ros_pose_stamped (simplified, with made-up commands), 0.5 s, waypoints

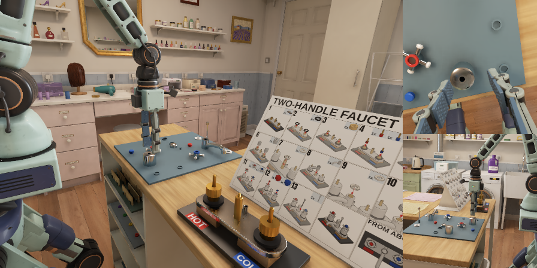R 368 -5 88, 1 -1 -100, 5 -100 1, 58. Base. Camera 90 -685 362, 55 77 -31, 82 -57 3
pose: {position: {x: 0.3676, y: -0.0052, z: 0.0881}, orientation: {x: 1.000, y: 0.023, z: 0.003, w: 0.003}}
gripper: {position: 0.0577}
base: {forward: 0.0000, left: 0.0000, turn_left: 0.000}

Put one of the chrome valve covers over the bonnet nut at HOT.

pose: {position: {x: 0.3669, y: 0.0084, z: 0.0791}, orientation: {x: 0.999, y: 0.045, z: 0.003, w: 0.003}}
base: {forward: 0.0000, left: -0.0001, turn_left: 0.000}
